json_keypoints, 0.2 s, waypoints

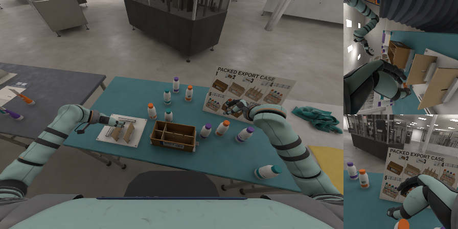R 425 -273 216, 34 48 -81, 83 -56 2, 45, tips 13 11 105, 20 68 105, 6 68 105. L 400 283 120, 47 -18 -86, 25 97 -6, 19, tips 12 -24 105, 20 -55 105, 5 -55 105. Base. Head 0 53. Camera 70 1 650, 59 0 -80, 0 -100 0
{"right": {"points": [383.9, -330.2, 312.8, 398.1, -254.8, 215.0, 451.5, -291.3, 216.0], "thumb": [12.9, 10.6, 104.8], "index": [20.0, 67.6, 105.3], "middle": [5.8, 67.9, 104.9]}, "left": {"points": [343.0, 304.7, 223.0, 404.9, 301.9, 118.4, 395.1, 264.5, 120.9], "thumb": [12.5, -23.6, 104.7], "index": [20.4, -55.0, 105.5], "middle": [5.3, -54.9, 105.3]}, "base": [0.0, 0.0, 0.000], "head": [0.001, 0.926]}

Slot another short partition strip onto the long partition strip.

{"right": {"points": [395.2, -371.0, 328.6, 414.2, -297.7, 230.2, 464.3, -337.7, 231.0], "thumb": [13.0, 10.5, 104.8], "index": [20.0, 67.0, 105.3], "middle": [5.4, 67.1, 104.8]}, "left": {"points": [343.2, 332.7, 221.8, 405.1, 331.1, 117.2, 395.9, 293.4, 119.6], "thumb": [12.5, -23.4, 104.7], "index": [20.3, -55.6, 105.4], "middle": [5.2, -54.8, 105.3]}, "base": [0.0, 0.1, 0.000]}
